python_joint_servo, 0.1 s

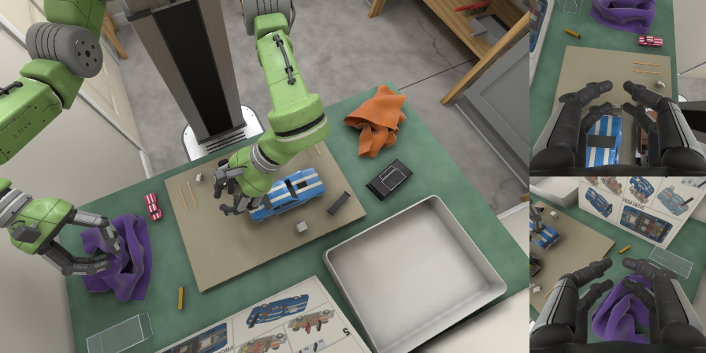R joints 35 -27 87 48 78 -107 61, 554 -313 150, 61 43 -67, 58 -82 0, 13, tips 18 -14 147, 18 14 146, -18 14 146, -18 -15 146. L joints -14 -2 75 32 73 -114 61, 536 -66 113, 0 -59 -81, -100 -6 5, 14, tips 18 15 147, 18 -15 147, -18 -16 147, -18 16 147. Torso joints 736. Base. Camera 709 -37 643, -33 11 -94, 40 91 -3
right.servo_j([0.607, -0.464, 1.514, 0.837, 1.367, -1.864, 1.061])
right.gripper.move(0.013)
right.move_thumb(0.018, -0.014, 0.147)
right.move_index(0.018, 0.014, 0.146)
right.move_middle(-0.018, 0.014, 0.146)
right.move_ring(-0.018, -0.015, 0.146)
left.servo_j([-0.246, -0.043, 1.305, 0.554, 1.272, -1.994, 1.073])
left.gripper.move(0.014)
left.move_thumb(0.018, 0.015, 0.147)
left.move_index(0.018, -0.015, 0.147)
left.move_middle(-0.018, -0.016, 0.147)
left.move_ring(-0.018, 0.016, 0.147)
torso.move(0.736)
base.move(0.000, 0.000, 0.000)

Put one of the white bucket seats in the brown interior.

right.servo_j([0.606, -0.465, 1.512, 0.838, 1.364, -1.860, 1.059])
right.move_index(0.018, 0.015, 0.146)
right.move_middle(-0.018, 0.015, 0.146)
left.servo_j([-0.215, -0.219, 1.461, 0.620, 1.386, -2.151, 1.170])
left.move_middle(-0.018, -0.013, 0.146)
left.move_ring(-0.018, 0.013, 0.146)
